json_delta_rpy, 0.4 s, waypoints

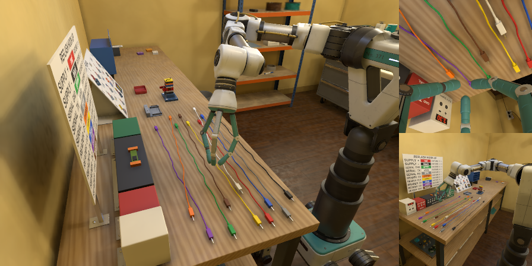R 610 1 133, 29 41 -87, -46 85 25, 20, tips 0 -16 200, 14 8 199, -14 8 199. Base. Camera 836 505 567, -28 -80 -53, -94 33 0

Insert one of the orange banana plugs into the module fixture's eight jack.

{"arm": {"position": {"x": 85.8, "y": 43.7, "z": -65.8}, "rotation": {"roll": -0.1, "pitch": -0.1, "yaw": 25.7}, "grip": 0.12, "thumb": {"thumb_x": 0.0, "thumb_y": -0.2, "thumb_z": 0.1}, "index": {"index_x": 0.3, "index_y": 0.4, "index_z": 0.5}, "middle": {"middle_x": -0.3, "middle_y": 0.4, "middle_z": 0.5}}}
